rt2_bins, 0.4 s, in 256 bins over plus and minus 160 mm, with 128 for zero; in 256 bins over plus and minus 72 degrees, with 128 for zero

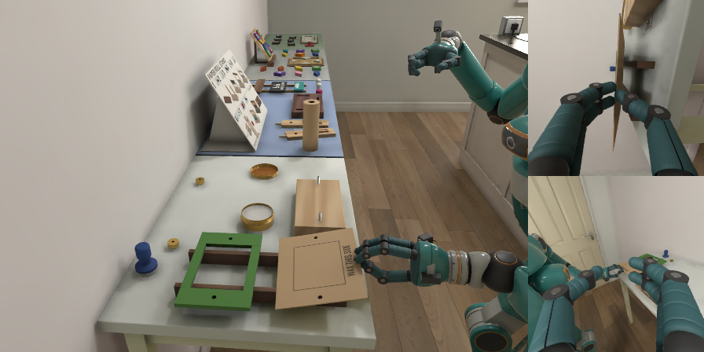R 316 -218 335, 34 94 -7, 93 -35 -13, 36, tips 0 -27 145, 12 26 146, -12 26 146. L 452 185 65, 100 -6 -8, -8 0 -100, 0, tips 0 6 145, 12 -8 146, -12 -8 146. Base. Camera 506 781 563, 19 -86 -48, -98 -20 -3

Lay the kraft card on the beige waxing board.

0 128 128 128 128 128 128 182 128 128 128 128 128 128 128 128 128 134 70 143 127 120 129 255 128 128 128 128 128 128 128 128 128 128 128 128
